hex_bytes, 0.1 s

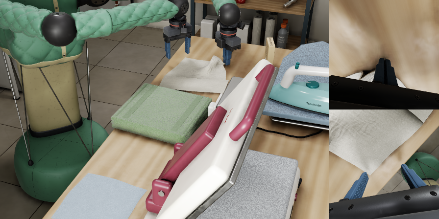R 35 909 1781, 0 100 0, -89 0 -46, 80. L 237 938 1751, 0 100 0, 53 0 -85, 3. Camera 957, -1 56 83, 100 2 0

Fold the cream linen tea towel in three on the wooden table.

828808868800800800464800800800800800800F3C
